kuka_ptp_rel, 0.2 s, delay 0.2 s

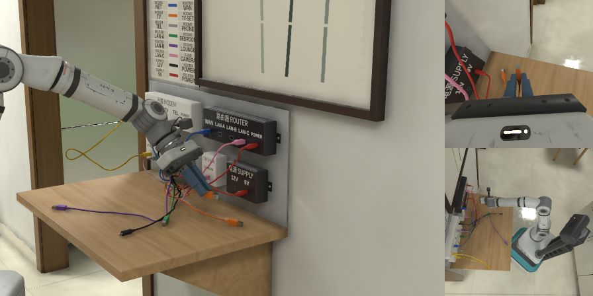R joints -31 16 102 -49 46 93, 621 191 105, 62 -26 -74, -49 -86 -11, 10. Torso joints 264. Base. Camera 754 -1305 564, -6 97 -23, 100 6 0

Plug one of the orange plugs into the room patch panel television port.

PTP_REL {A1 2.39, A2 -4.37, A3 2.37, A4 24.28, A5 -3.18, A6 -22.91}
GRIP(0.0)
